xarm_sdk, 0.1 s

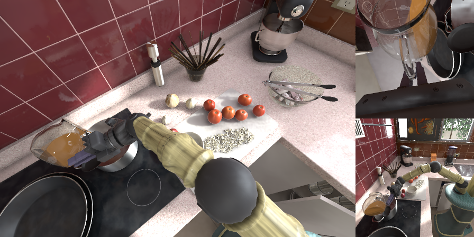R 718 322 1138, 23 96 -19, -3 -19 -98, 11. Camera 392 148 1602, 43 -29 -85, -64 -77 -6
arm.set_servo_cartesian([717.8, 322.0, 1138.4, -100.9, -1.1, -13.2])
arm.set_gripper_position(84)

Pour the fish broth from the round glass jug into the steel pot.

arm.set_servo_cartesian([718.0, 319.7, 1142.4, -98.3, -0.3, -13.7])
arm.set_gripper_position(4)
